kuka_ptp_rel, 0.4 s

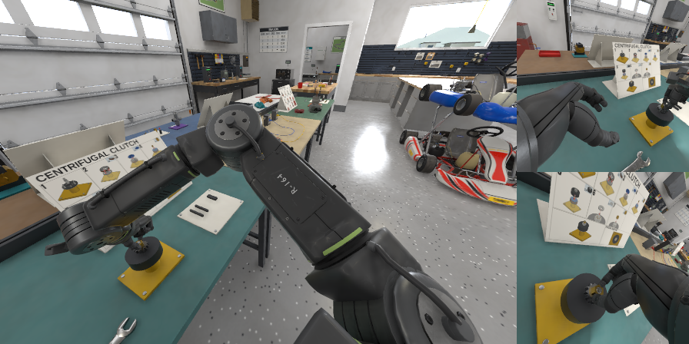R joints 114 8 -120 94 77 -75 114, 547 -6 125, 0 0 -100, 90 -44 0, 5, tips 12 27 104, 13 51 104, 6 38 52, -9 36 47, -18 35 43. L joints 62 96 -63 139 69 -33 88, 432 231 202, 19 -72 -67, -97 -26 0, 46, tips 13 -10 105, 20 -68 105, 5 -69 106, -8 -33 55, -18 -33 50. Torso joints 649. Base. Camera 120 -57 539, 63 -56 -54, -66 -75 0

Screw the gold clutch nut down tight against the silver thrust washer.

R: PTP_REL {A1 0.77, A2 1.53, A3 -0.11, A4 1.75, A5 -1.36, A6 2.70, A7 -3.62}
R: GRIP(4.2)
R: SET_thumb({thumb_x -5.3, thumb_y -18.6, thumb_z 7.4})
R: SET_index({index_x -3.1, index_y 15.6, index_z 7.3})
L: PTP_REL {A1 0.01, A2 0.05, A3 0.01, A4 0.04, A5 0.02, A6 0.01, A7 0.00}
L: GRIP(45.8)
